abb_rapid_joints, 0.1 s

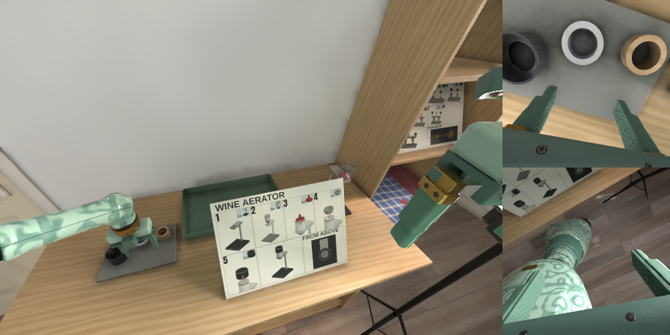R joints 117 59 -66 137 -101 138 -145, 236 -227 483, 1 0 -100, 0 -100 0, 110. L joints 63 54 -88 84 96 -79 75, 451 360 60, -1 2 -100, 32 -95 -2, 73. Torso joints 437. Base. Camera 122 -1 666, 78 -1 -62, -1 -100 0
T_ROB_R: MoveAbsJ [116.8,58.5,-66.2,137.1,-100.7,138.5,-144.6], vmax, fine, tool0;
T_ROB_R: g_MoveTo 110.0;
T_ROB_L: MoveAbsJ [63.1,53.7,-88.5,83.8,95.6,-78.8,74.6], vmax, fine, tool0;
T_ROB_L: g_MoveTo 72.6;
Set_torso [436.9];
Set_base [0.0,0.0,0.0];

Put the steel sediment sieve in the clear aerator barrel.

T_ROB_R: MoveAbsJ [116.8,58.6,-66.2,137.1,-100.6,138.5,-144.6], vmax, fine, tool0;
T_ROB_L: MoveAbsJ [61.6,51.6,-88.1,78.9,95.0,-76.6,71.1], vmax, fine, tool0;
Set_base [-0.1,0.2,0.0];
